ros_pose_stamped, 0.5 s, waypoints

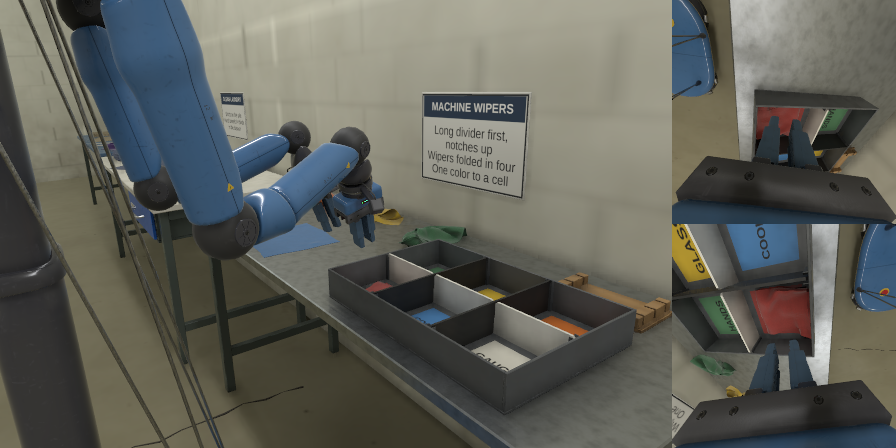R 509 -43 175, 27 22 -94, -96 1 -27, 18. L 507 92 174, 27 -20 -94, 96 0 28, 17. Base. Camera -62 -879 512, 49 82 -29, 85 -52 -5
right_pose: {position: {x: 0.5088, y: -0.0435, z: 0.1746}, orientation: {x: -0.705, y: 0.687, z: -0.020, w: 0.173}}
right_gripper: {position: 0.0180}
left_pose: {position: {x: 0.5067, y: 0.0917, z: 0.1743}, orientation: {x: 0.706, y: 0.687, z: 0.029, w: 0.168}}
left_gripper: {position: 0.0168}
base: {forward: 0.0000, left: 0.0000, turn_left: 0.000}

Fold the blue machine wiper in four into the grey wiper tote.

right_pose: {position: {x: 0.5117, y: -0.0385, z: 0.1730}, orientation: {x: -0.706, y: 0.687, z: -0.024, w: 0.171}}
left_pose: {position: {x: 0.5101, y: 0.0974, z: 0.1717}, orientation: {x: 0.706, y: 0.688, z: 0.025, w: 0.169}}
base: {forward: 0.0636, left: 0.1157, turn_left: 0.000}
